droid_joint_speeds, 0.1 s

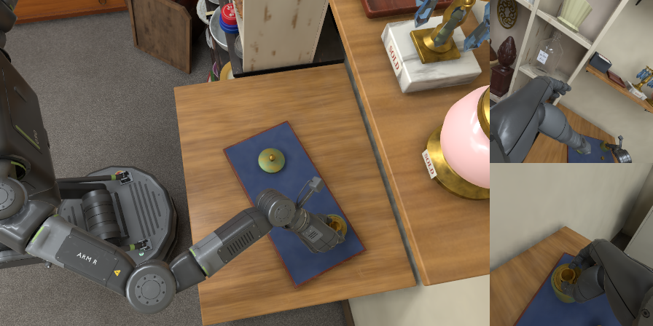R joints 67 47 -64 67 -151 62 -65, 684 -455 75, 57 15 -81, 26 -97 0, 14, tips 15 27 124, 15 67 125, 7 45 63, -10 43 55, -22 42 51. L joints 100 53 -30 124 77 -89 117, 383 155 548, 42 -83 -36, -90 -43 -6, 96, tips 15 12 123, 21 -106 124, 4 -106 125, -13 -107 122, -28 -104 102. Torso joints 297. Camera 389 -572 1041, 14 35 -93, 93 -36 1

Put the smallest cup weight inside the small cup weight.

[-0.01, 0.00, 0.00, 0.01, -0.01, -0.01, 0.01, 0.85, 0.000, -0.020, 0.005, 0.000, 0.023, 0.005, 0.000, 0.000, 0.000, 0.000, 0.000, 0.000, 0.000, 0.000, 0.000, 0.00, 0.00, 0.00, 0.00, 0.00, 0.00, 0.00, 0.00, 0.000, 0.000, 0.000, 0.000, 0.000, 0.000, 0.000, 0.000, 0.000, 0.000, 0.000, 0.000, 0.000, 0.000, 0.000, 0.000]
